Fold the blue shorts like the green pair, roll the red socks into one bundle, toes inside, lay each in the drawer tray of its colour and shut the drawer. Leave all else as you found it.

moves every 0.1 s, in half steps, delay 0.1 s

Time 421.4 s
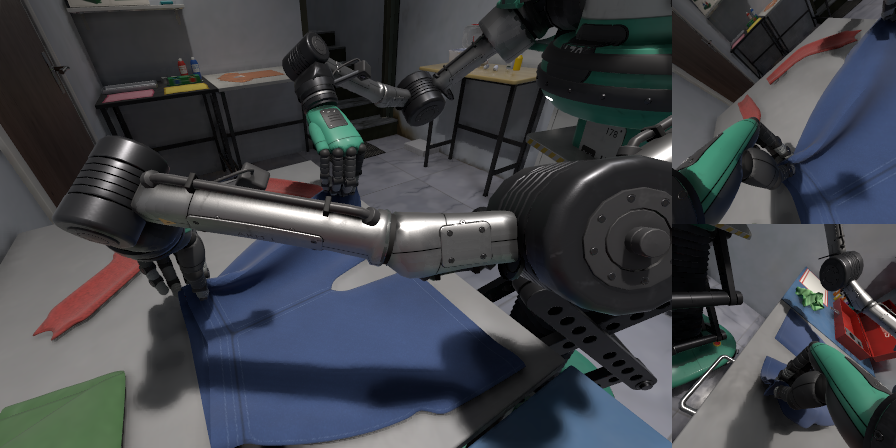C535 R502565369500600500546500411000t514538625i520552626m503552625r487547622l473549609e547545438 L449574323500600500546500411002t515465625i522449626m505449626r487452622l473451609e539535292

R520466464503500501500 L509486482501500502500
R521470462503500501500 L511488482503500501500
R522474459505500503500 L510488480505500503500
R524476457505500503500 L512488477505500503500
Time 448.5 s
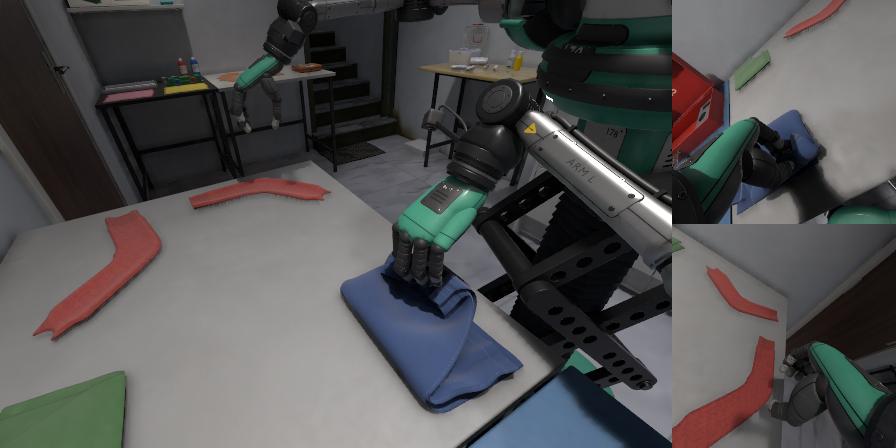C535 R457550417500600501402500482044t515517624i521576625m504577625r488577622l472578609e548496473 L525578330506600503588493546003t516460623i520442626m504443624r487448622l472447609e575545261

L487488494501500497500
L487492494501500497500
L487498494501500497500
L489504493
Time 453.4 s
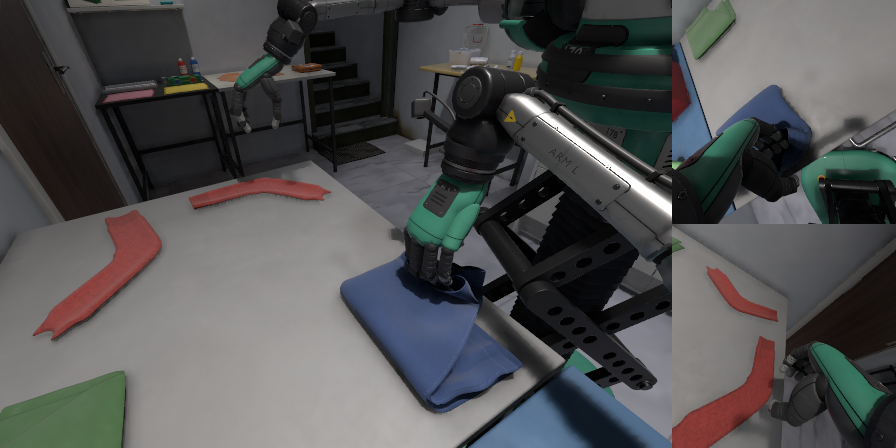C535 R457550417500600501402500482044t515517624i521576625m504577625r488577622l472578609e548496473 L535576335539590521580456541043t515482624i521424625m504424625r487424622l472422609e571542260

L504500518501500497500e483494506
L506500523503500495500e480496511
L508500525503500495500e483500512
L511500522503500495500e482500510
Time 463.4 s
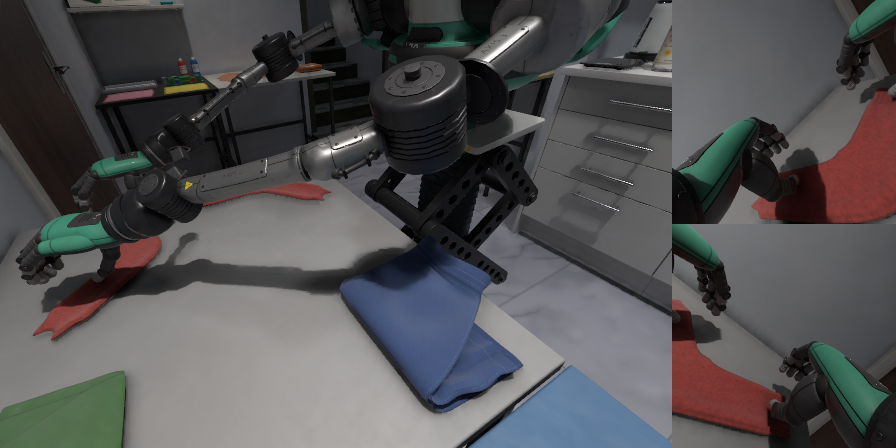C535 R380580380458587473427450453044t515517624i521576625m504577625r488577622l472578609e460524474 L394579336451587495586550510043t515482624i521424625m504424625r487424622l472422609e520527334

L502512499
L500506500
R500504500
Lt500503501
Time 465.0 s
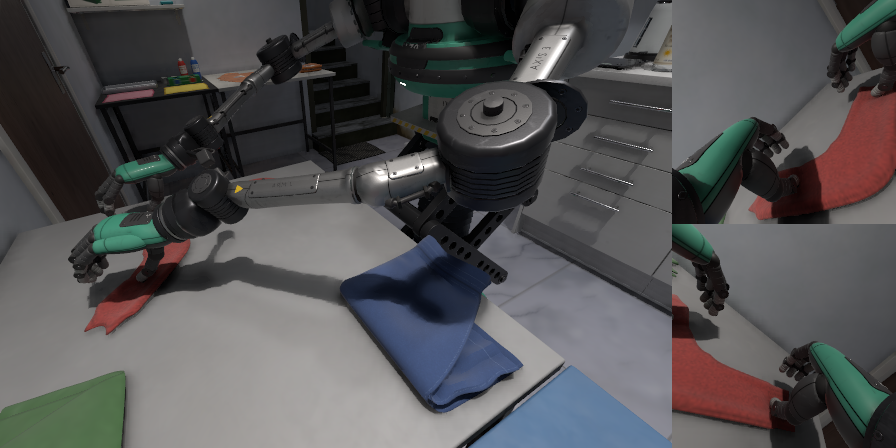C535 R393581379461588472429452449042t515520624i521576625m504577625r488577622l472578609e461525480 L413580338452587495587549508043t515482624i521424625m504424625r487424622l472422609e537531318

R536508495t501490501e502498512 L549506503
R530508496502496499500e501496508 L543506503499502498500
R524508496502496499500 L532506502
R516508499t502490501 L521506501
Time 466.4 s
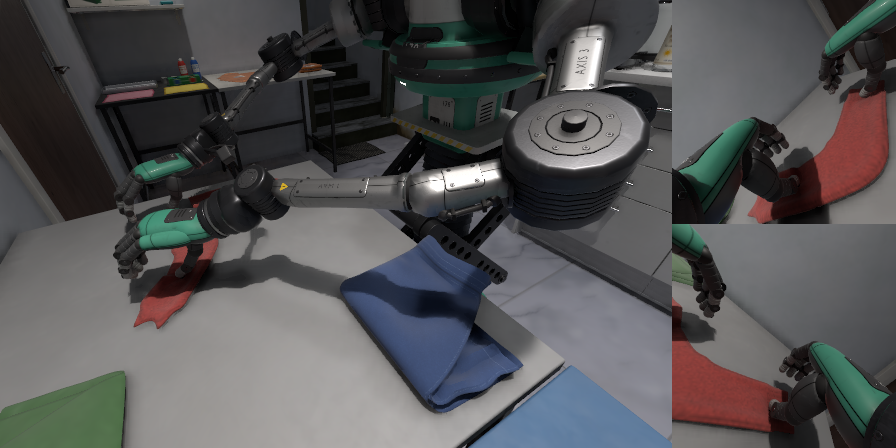C535 R404581378464588471431453445044t515517624i521576625m504577625r488577622l472578609e462524483 L428580339453588496588547507043t515482624i521424625m504424625r487424622l472422609e549532311

R541510495500494500500 L554504505e541492478
R544510494501494497500 L557504507499502498500
R546510493501494497500 L559506506
R544510494501494497500 L559504506501502497500
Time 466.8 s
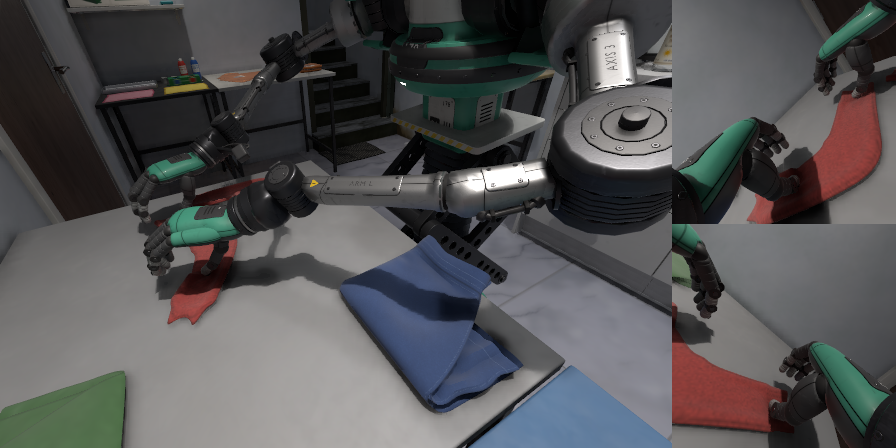C535 R412581376465589470433454442045t515517624i521576625m504577625r488577622l472578609e462525486 L439580340453588497588547506043t515483625i521424625m504424625r487424622l472422609e558531307

R545510496501494497500 L559504506501502496500t500504500
R545510496501494497500 L559504506
R546510493501494497500e501502504 L559504508499502498500
R546510493501494497500e501502502 L559504508499502498500
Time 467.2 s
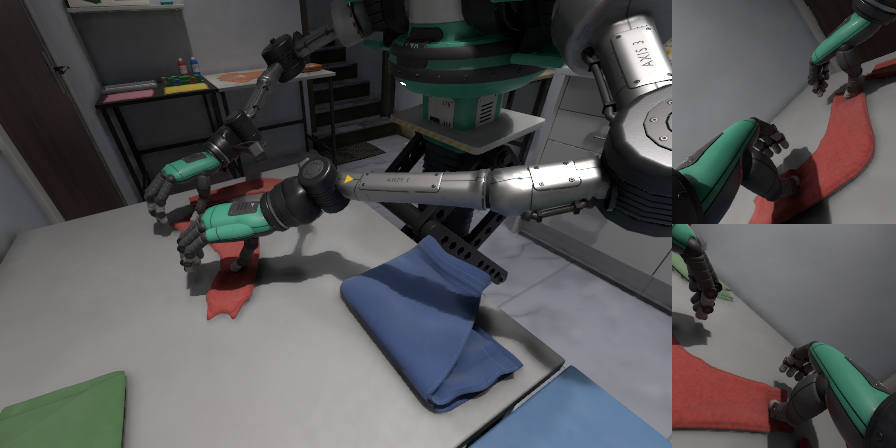C535 R419581376467589469435455439045t515517624i521576625m504577625r488577622l472578609e463525487 L449581341455589497589545505044t515483625i521424625m504424625r487424622l472422609e565530305

R546510493501494497500e503504501 L557504507t500503500
R542510495502494499500e503506501 L551504507501502497500
R536510495502496499500 L544504507501502497500
R528510497 L535504505t499502500
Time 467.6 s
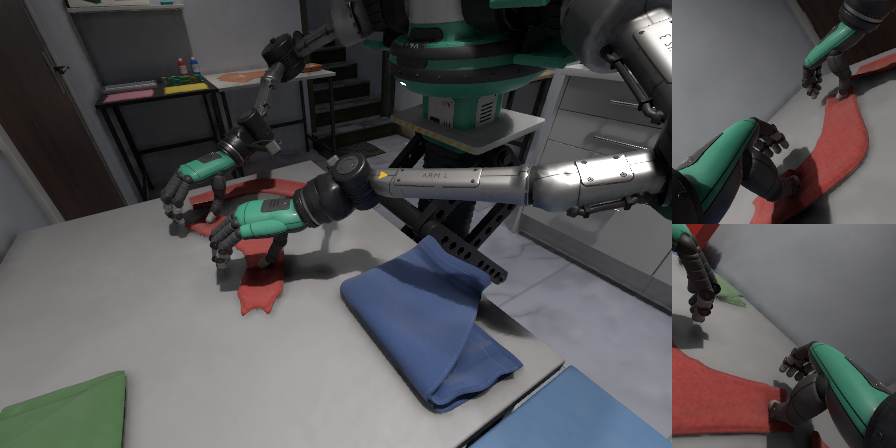C535 R428581374469590469437456436045t515517624i521576625m504577625r488577622l472578609e463525487 L461581343456590498589544504043t515482624i521424625m504424625r487424622l472422609e575527303

R522510497499498498500t502491501 L526502502
R512510498499498498500
L504502501
hold
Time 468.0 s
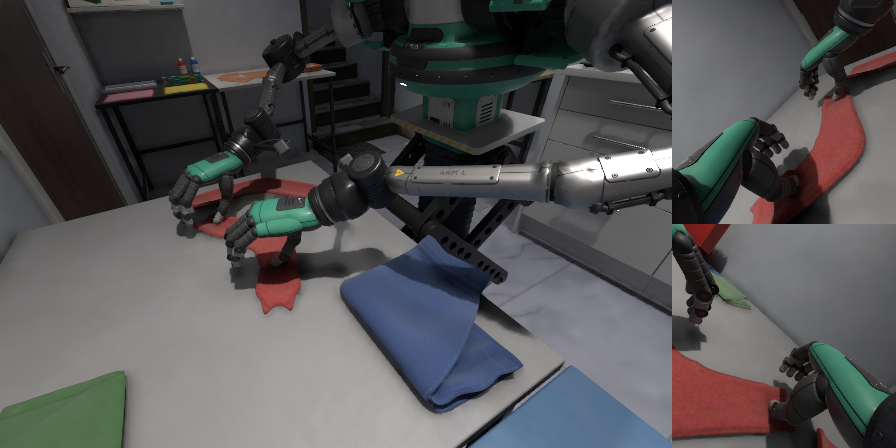C535 R431581374470590468438456435044t515517625i521576625m504577625r488577622l472578609e463526488 L464581344456590498590544503043t514482624i521424625m504424625r487424622l472422609e578526302

hold
hold
R501494502502498499500 L500486500499502498500t501502500
R501478502503494497500 L501470502501502496500t501502501
R497462505505488496500t502493500 L499454504500504494500
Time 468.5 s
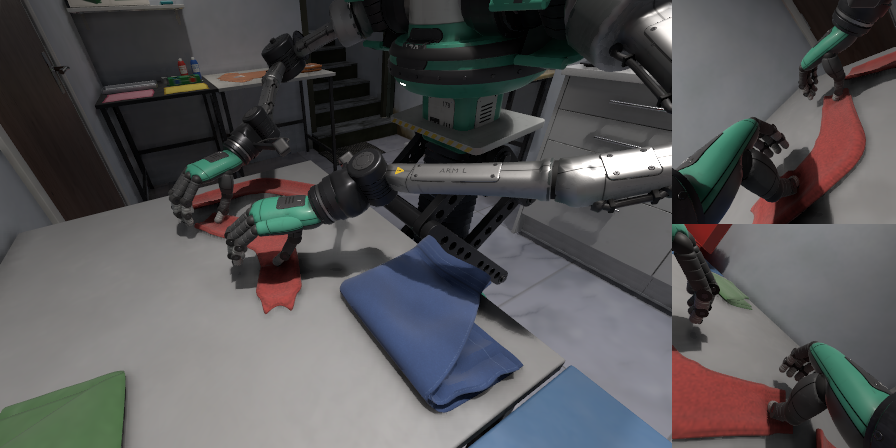C535 R431580374471590469438457434049t516512625i521576625m504577625r488577622l472578609e463525488 L465579344457590498590543503044t515483624i521424625m504424625r487424622l472422609e578526302

R496454508507484496500t499503499 L502454512499506492500t500498500
R492458515511476494500t498508499 L506458523498510488500e484468490
R490466522513468494500 L510466537499512485500e479472492
R487472532515464493500 L512472549499514484500
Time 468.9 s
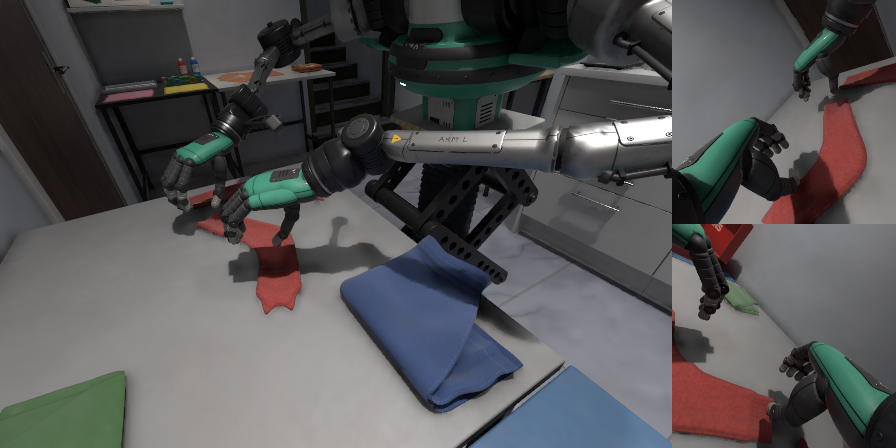C535 R430573376478593471447464424047t515514624i521576625m504577625r488577622l472578609e461517491 L466571347463593500593537498043t515482625i521424625m504424625r487424622l472422609e576520300

R486478536515464493500t500502500e490406516 L513478559499514484500
R486480536513468494500e493406504 L513482559498514486500
R488486533511472494500e497412497 L514486554498512488500
R489488531509476495500e499422490 L513488553499510490500
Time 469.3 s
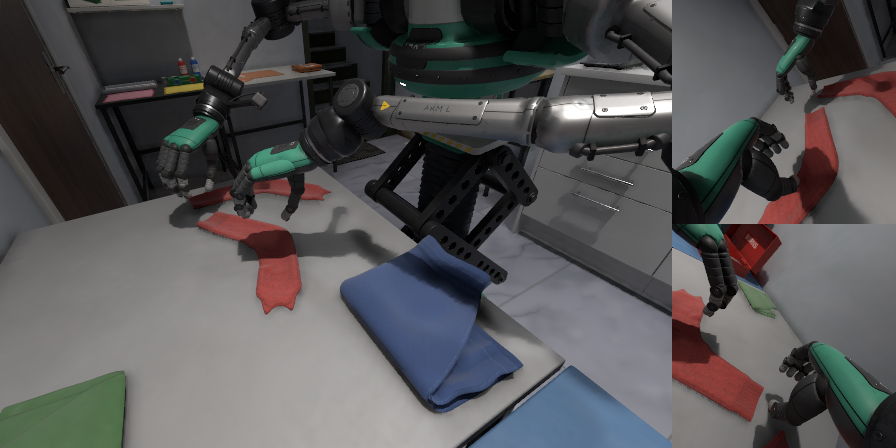C535 R428568384489597476467474409045t515517624i521576625m504577625r488577622l472578609e459496494 L469567360474597502596526488043t515482624i521424625m504424625r487424622l472422609e569518300

R487490532510478497500e501442491 L512492549499508490500
R486492528510480497500e502474499 L511494547499508492500
R491492524510480497500e504508513 L509492546499508492500
R492500528511476494500e501540516 L513500553501510489500
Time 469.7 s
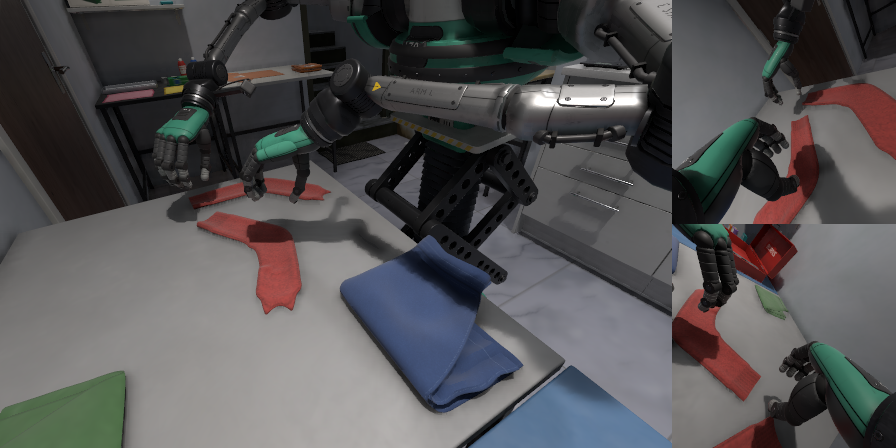C535 R425567389493598480478479405044t515517624i521576625m504577625r488577622l472578609e459488493 L471565368479598502596521483043t515482624i521424625m504424625r487424622l472422609e564518301

R489494531511470496500e503540516 L512494561500512487500
R490502535511464496500e500536506 L515500571498514488500
R489500531510462499500 L513500572497514490500
R491512530511460501500 L515510571497514490500
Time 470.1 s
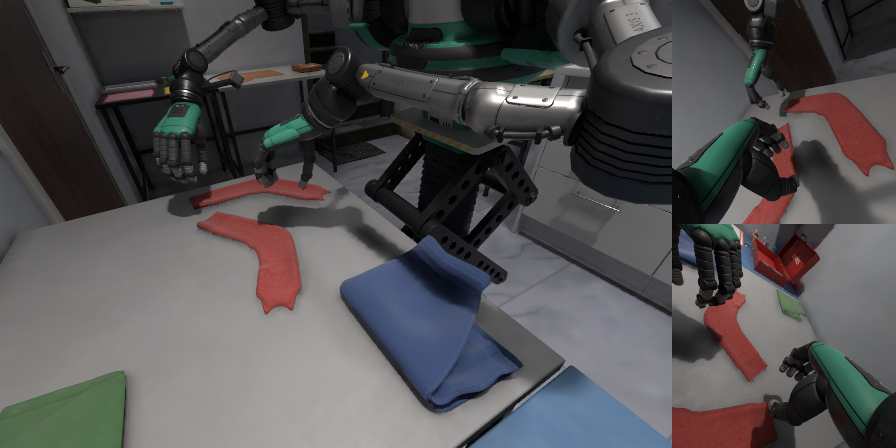C535 R424567396500599488502488401044t515517624i521576625m504577625r488577622l472578609e460497496 L475565383488599503596512473043t515482624i521424625m504424625r487424622l472422609e553521304

R492516528509460503500 L513514572497514490500
R492522528509462503500 L513522573497514490500
R492526526509462501500 L514526575499514490500e447518538
R493528523509464501500 L513528572499512492500e452516539
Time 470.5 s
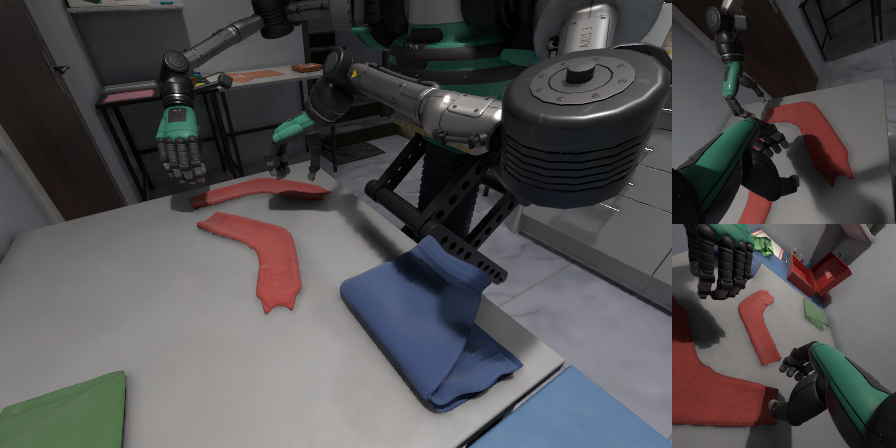C535 R422571402501600494529494405044t515517624i521576625m504577625r488577622l472578609e459501492 L478570397496600501593505464043t515482624i521424625m504424625r487424622l472422609e542525311

R496528520509468501500 L512528563498512494500
R497526516507474502500 L510526551498510494500
R497520511505480503500 L506518538499508496500
R498512507503488501500 L504512524
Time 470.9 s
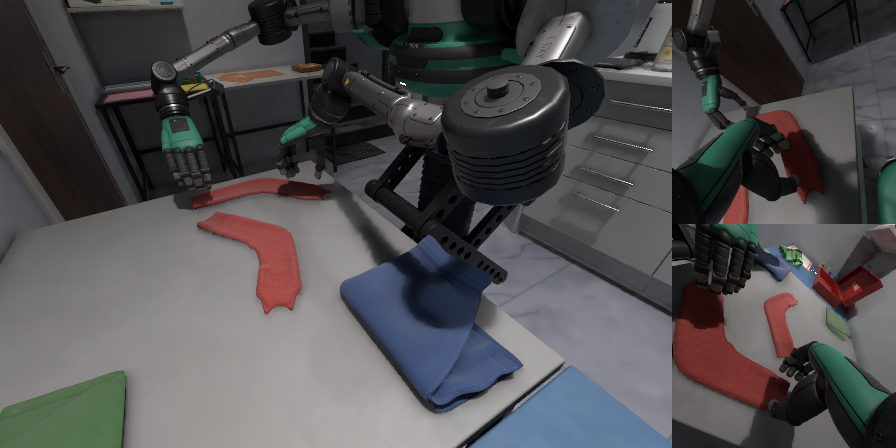C535 R421576406500600499547499412044t515517624i521576625m504577625r488577622l472578609e457503487 L480575408500600500590500457043t515482624i521424625m504424625r487424622l472422609e535528318

hold
L501500504500500500500
L500498500
hold
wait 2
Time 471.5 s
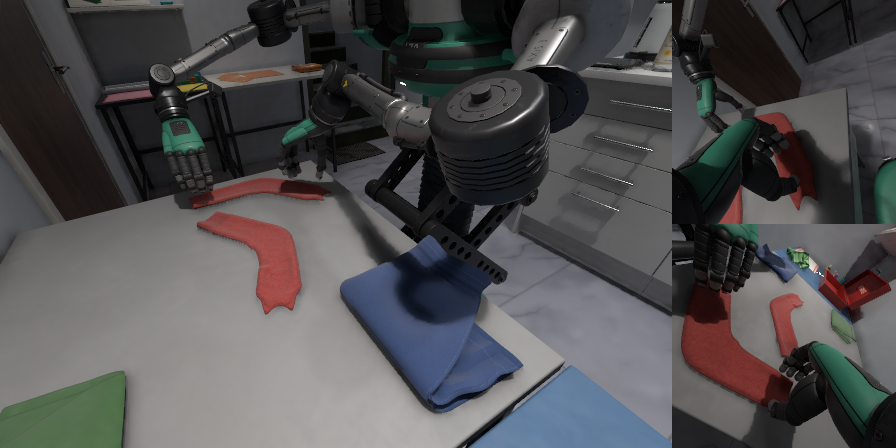C535 R421577406500600500549499413044t515517624i521576625m504577625r488577622l472578609e457504486 L480575409500600500590500457043t515482624i521424625m504424625r487424622l472422609e534528319

R500504500 L502504499
R500508500 L502510499
R502514499 L502516499
R501518497 L502520499
R501520497 L504522499
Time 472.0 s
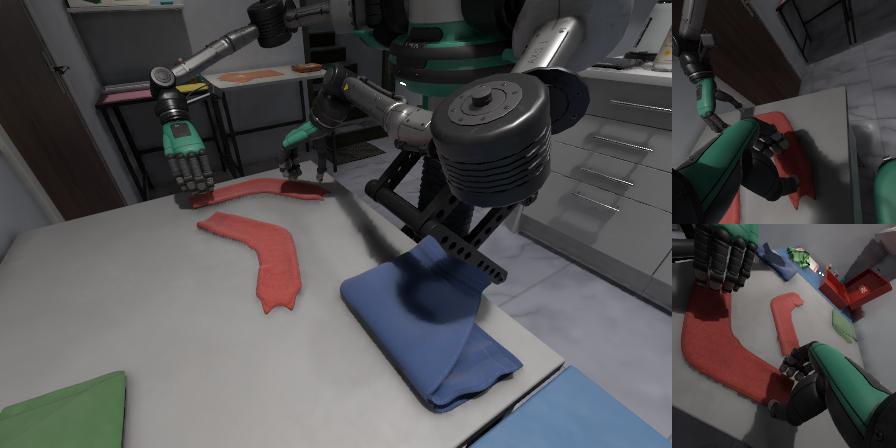C535 R421578406500600500549499413044t515517624i521576625m504577625r488577622l472578609e457505486 L480577409500600500590500457043t515482624i521424625m504424625r487424622l472422609e534529319

R502520499 L504522499
R502520499 L504522499
R500520500e497502490 L502522499
R499516498e497500490 L502518499
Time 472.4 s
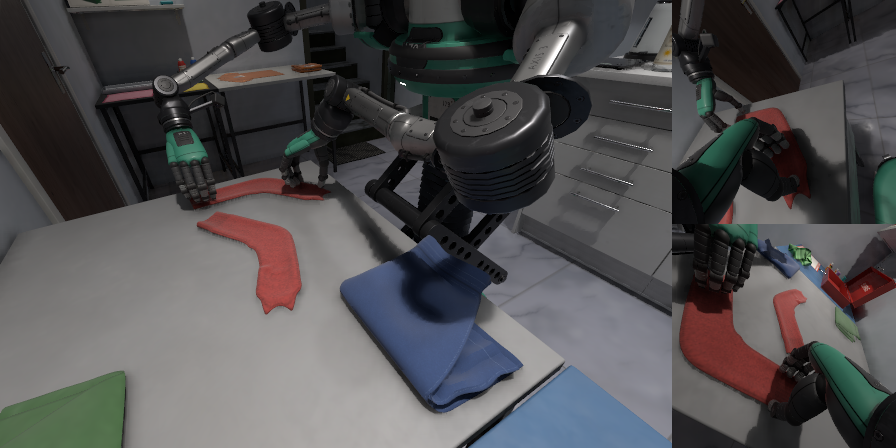C535 R421583406500600500549499413044t515517624i521576625m504577625r488577622l472578609e457507485 L481582409500600500590500457043t515482624i521424625m504424625r487424622l472422609e536531319

R500512500e498502494 L502512499
R502506499e499504498 L502506499
hold
hold
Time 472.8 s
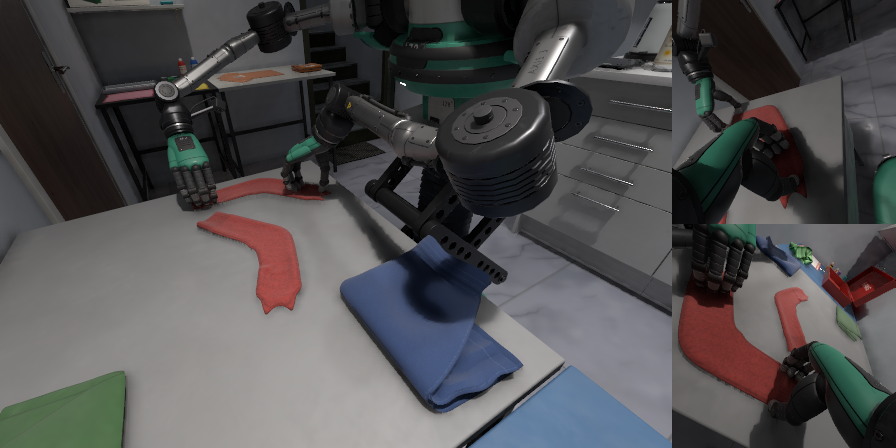C535 R421585406500600499549499413044t515517624i521575625m504576625r488577622l472578609e457507484 L481584409500600500590500457043t515482624i521424625m504424625r487424622l472422609e537532320

Ri500501500
hold
Rt500503500i500498500m500497500r500496500l500497500 Lt500497500i500503500m500503500r500504500l500504500
R500506500t500505500i500496500m500496500r500495500l500495500 L496504501t500496500i500505500m500504500r500506500l500506500
Rm500496500r500494500l500495500 L494506502t500495500m500504500r500506500l500506500
Rt500505500i500496500m500496500r500494500l500495500 L492508502i500505500m500504500r500506500l500506500
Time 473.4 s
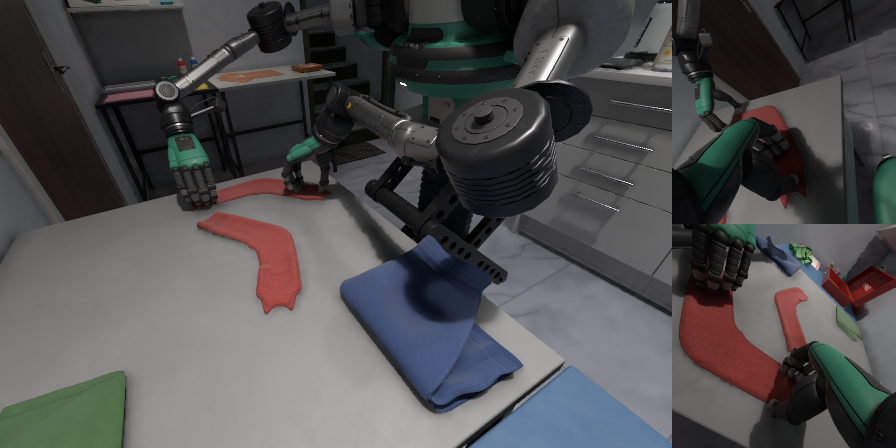C535 R421585405500600499549499413040t515518624i521574625m504574625r488574622l472576609e457507484 L481584409500600500590500457039t515480624i521427625m504427625r487428622l472426609e536532320

Rt500505500i500496500m500496500r500494500l500495500 L492506502t501495500i500505500m500504500r500506500l500505500
Rm500496501r500494500l500495500 L492506502i500505500m500504500r500506500l500505500
Rt500505500i500496501m500496501r500494500l500495500 L492508502t501495500i500505500m500504501r500506500l500505500
R501508502t500506499m500495500r500494500l500495500 L492508502t501494500i500505500m500504501r500506500l500505500
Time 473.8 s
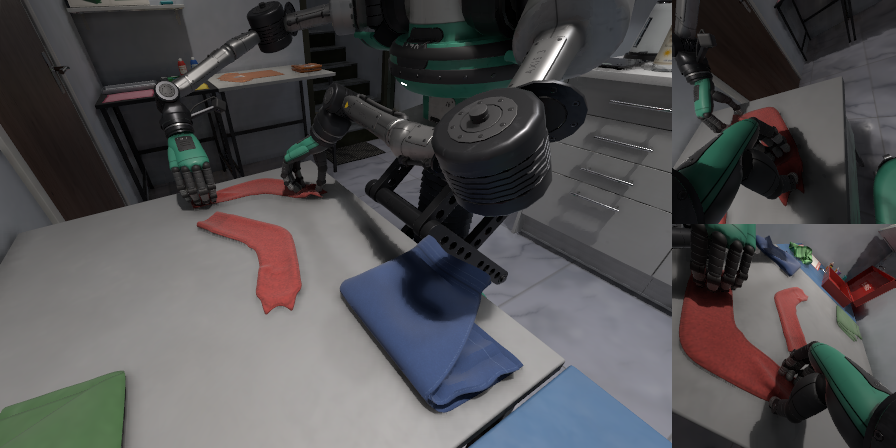C535 R421585405500600499549499413032t515522625i521570625m504568625r488565622l472568609e457507484 L479584410500600500590500456030t515477625i521433625m504432625r487436622l472433609e535532321

Rt500506500i500495500m500495500r500494500l500495500 L492508502i500505500m500504500r500506500l500505500
Rt500505500i500494500m500495500r500494500l500495500 L492508502t500494500i500505500m500505500r500506500l500505500
Rt500504500i500493500m500495500r500494500l501495500 L492508502t500493500i500506500m500505500r500506500l500505500
R497508505t500505500i500494500m500495500r500494500l501494500 L492508502t500493500i500506500m500505500r500506500l500505500
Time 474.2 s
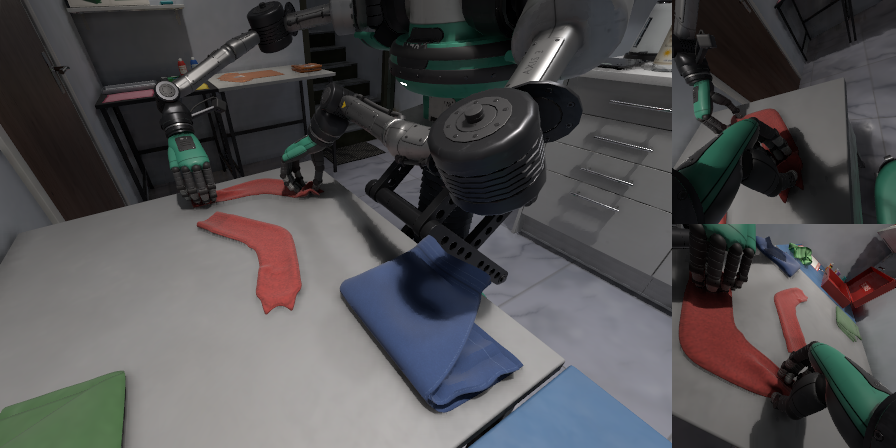C535 R422584405500600499549499413019t515529624i521565626m504562625r488558622l472562609e457507484 L478584410500600500590500457021t515474625i521438626m504438625r487444622l472440609e534533322

Rt500505500i500493500m500495500r500494500l500495500 L492508502t500493500i500506500m500505500r500506499l500505500
Rt499505500i500493500m500495500r500494499l500495500 L492508502t501492499i500506499m500505500r500506499l500505500
Rt499505500i500493499m500495500r500494499l500495500 L494508502t501492499i500507499m500505500r500505500l500505500
Rt500505500i500492499m500495500l500495500 Lt501492500i500506500m500505500l501505500
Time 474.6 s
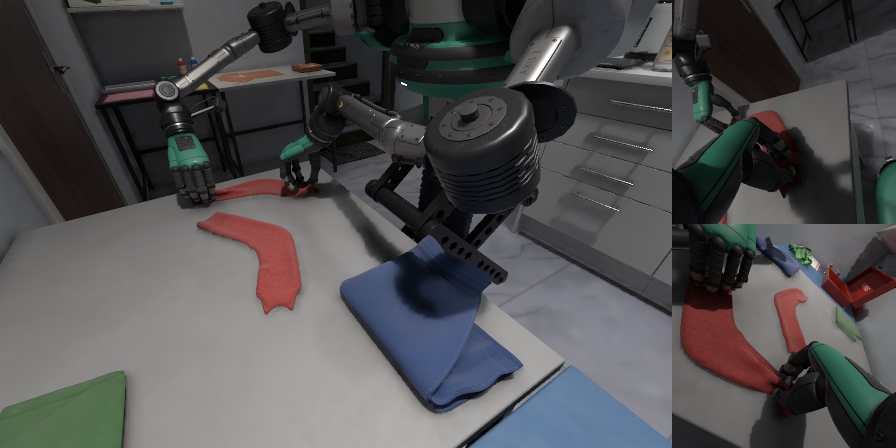C535 R422584405500600499549499413007t515535624i521558626m504556626r487550622l472555609e457507484 L477584411500600500590500456007t514466625i521446625m504445625r487451621l472446609e534533322

Rt500505500i500493499m500494500l500494500 Li500505500m500505500l501504500
Rt500506500i500497500m500495500 Lt500497500i500506499m500505500
Rt500507499i500500499m500494499 Lt501498499m500506500
Rt500508499 Lt502482494i499509497m501504498
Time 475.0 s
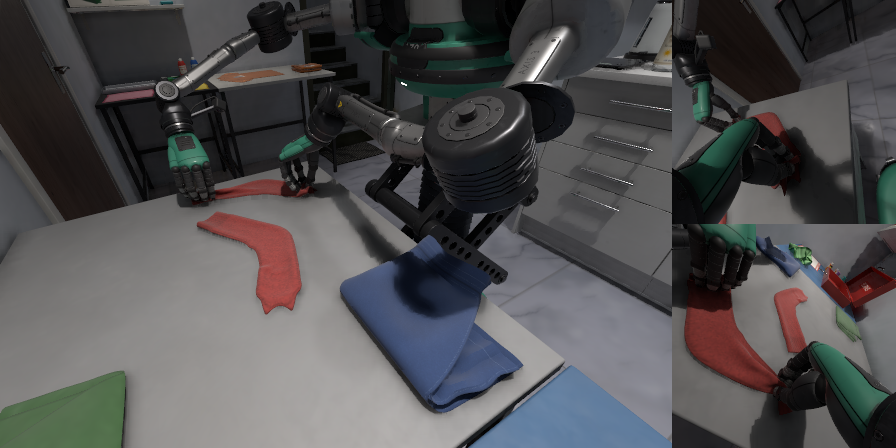C535 R422584405500600499549499413000t515537626i521553626m504551626r488547621l472549610e457507484 L477584411499600500590500456000t514464626i521449626m504450626r487453622l473451609e534533322

Rt501516494i499490497m500496498 Lt504470488i498515494m501506496
Rt503527488i499483494m501493496 Lt505461482i498519491m501507495
Rt504535481i498479491m501490494 Lt505463482
Ri498480491
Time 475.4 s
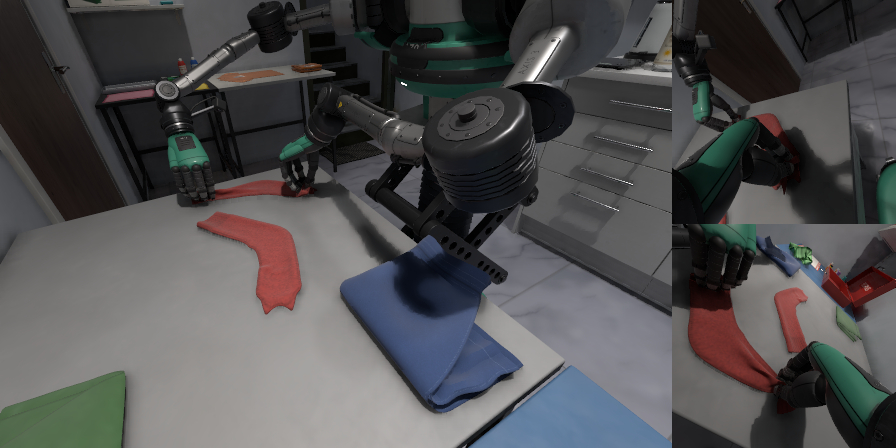C535 R422584405500600499549499413000t515540625i521552626m504550626r488547621l472549609e457507484 L477584411500600500590500456000t514462625i520449626m504450625r487453622l473451609e534533322

Rt504533483
Rt504533483m502491495
L497508499
hold
